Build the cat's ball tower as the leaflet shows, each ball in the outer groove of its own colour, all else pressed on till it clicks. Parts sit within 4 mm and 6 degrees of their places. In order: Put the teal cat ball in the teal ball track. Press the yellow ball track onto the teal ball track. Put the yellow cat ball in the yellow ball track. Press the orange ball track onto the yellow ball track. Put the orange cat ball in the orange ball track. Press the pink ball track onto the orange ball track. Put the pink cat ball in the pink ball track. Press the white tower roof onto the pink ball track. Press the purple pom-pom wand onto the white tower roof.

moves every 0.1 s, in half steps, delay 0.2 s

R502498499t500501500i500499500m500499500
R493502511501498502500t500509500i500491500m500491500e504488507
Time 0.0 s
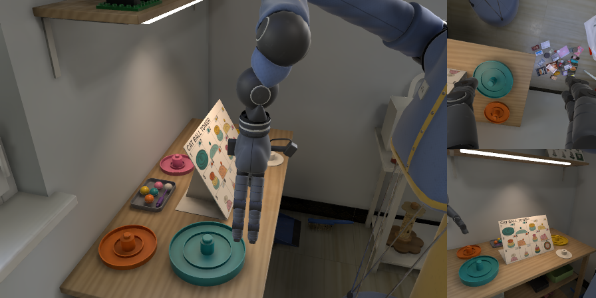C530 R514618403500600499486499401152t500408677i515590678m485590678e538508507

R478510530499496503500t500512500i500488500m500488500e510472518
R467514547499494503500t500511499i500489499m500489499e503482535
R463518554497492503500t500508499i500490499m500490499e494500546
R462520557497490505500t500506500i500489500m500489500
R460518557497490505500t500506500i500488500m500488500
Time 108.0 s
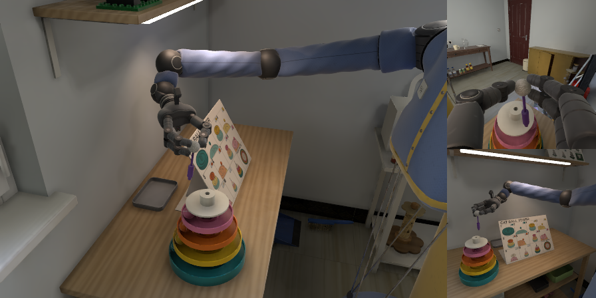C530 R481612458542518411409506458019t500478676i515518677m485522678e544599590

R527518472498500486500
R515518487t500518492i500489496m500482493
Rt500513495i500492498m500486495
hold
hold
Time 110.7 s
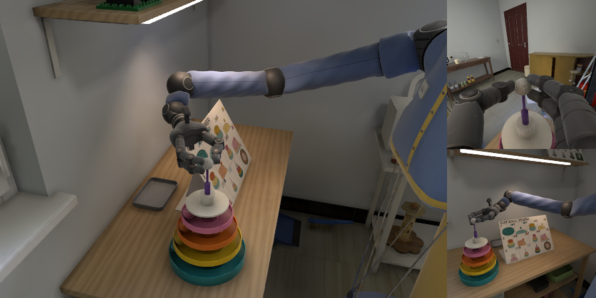C530 R489620449542510410409514460019t500478676i515519677m485521677e549615587

R503490497
R503490497500500500500
hold
hold
R501494497t500511496i500493497m500491497
R501496497t500499500i500499500m500499500
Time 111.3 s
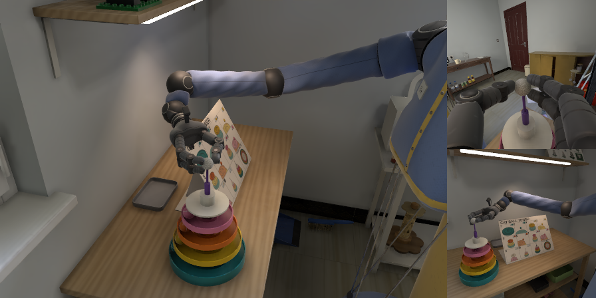C530 R489620449542511410409514460019t500478676i515519677m485521678e549615588

Rt500499500i500501500m500501500
R502496499t500498500i500503500m500503500
R497496511t500497500i500504500m500503500
R490494526t500492500i500510501m500507500
R481486540t500484501i500518501m500516500
R478478547t500481501i500521501m500519500
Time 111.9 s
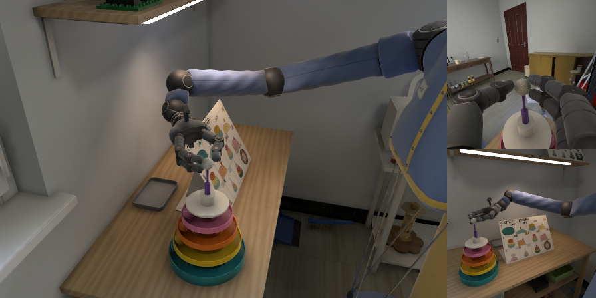C530 R488619451542511410409514460027t500474676i515522677m485525678e549615588

R477470552t500486500i500516500
R477470554
R479468547e492444520
R483470539t500499500e492440520
R487472532e492442520
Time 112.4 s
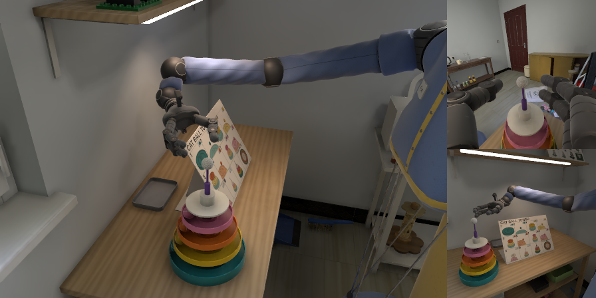C530 R481613465541511410409514460068t500454677i515545678m485545678e549606593

R490480526e492456513
R494488515e495474504
hold
hold
hold
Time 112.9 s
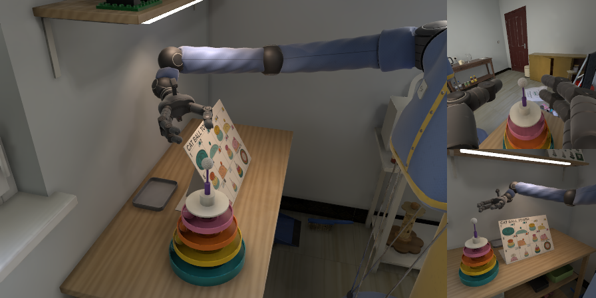C530 R478608472542511410409514460069t500453677i515545678m485545678e548596598

hold
hold
hold
hold
hold
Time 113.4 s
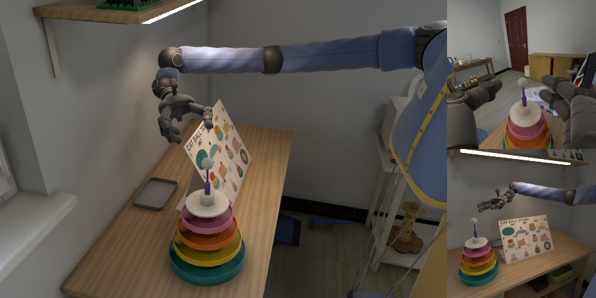C530 R478608472542511410409514460069t500453677i515545678m485545678e548596598

hold
hold
hold
hold
hold
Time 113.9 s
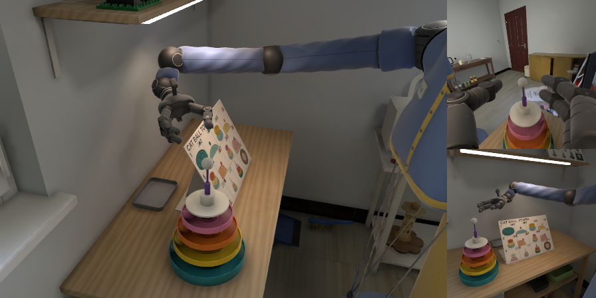C530 R478608472542511410409514460069t500453677i515545678m485545678e548596598

done
